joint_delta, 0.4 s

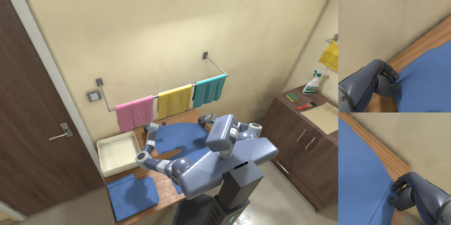R joints 57 65 -96 88 40 -53 43, 573 -259 797, 3 0 -100, 100 0 3, 19, tips 15 30 124, 21 64 125, 4 64 125, -12 58 122, -28 61 109. L joints 26 67 -82 55 43 -50 38, 693 170 797, 3 0 -100, -100 0 -3, 13, tips 15 -31 124, 21 -59 126, 4 -59 125, -12 -59 122, -28 -64 110. Torso joints 530. Base. Camera -352 490 2159, 63 -30 -72, -43 -90 0

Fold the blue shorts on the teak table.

R509496495512493496504488t500505501i500491500m500492500r500490500l500490500 L510495497519491494508487t500493500i500510499m500508500r500509500l501510500 B500500500
